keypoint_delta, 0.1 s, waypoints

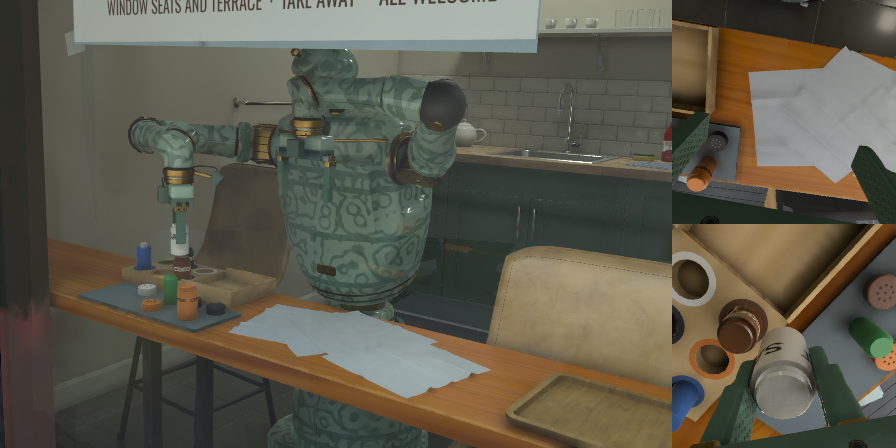R -338 341 1567, 0 100 0, 34 0 -94, 39. L -56 220 1476, 0 100 0, 79 0 -61, 110. Base. Camera 474, 1 19 98, 100 -4 0

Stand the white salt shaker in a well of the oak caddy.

R510502527510501463489501539 L500500501500500499500500499 B500500500
